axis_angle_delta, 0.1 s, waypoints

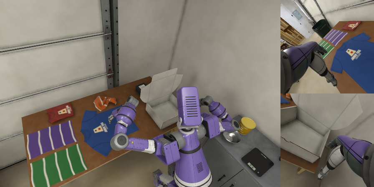R 366 -371 186, 0 0 -100, 100 0 0, 96, tips 15 -12 123, 21 106 124, 4 106 125, -13 107 122. L 430 380 333, 0 0 -100, -27 -96 0, 96, tips 15 12 123, 21 -106 124, 4 -106 125, -13 -107 122. Base. Camera -304 653 1390, 61 -37 -70, -46 -89 8

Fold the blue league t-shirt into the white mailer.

right position: 0.1 0.1 0.0; rotation: -0.86 0.50 0.03 0.1
left position: 0.1 0.0 -0.1; rotation: -0.36 -0.09 -0.93 0.9
base: 0.6 1.7 0.2
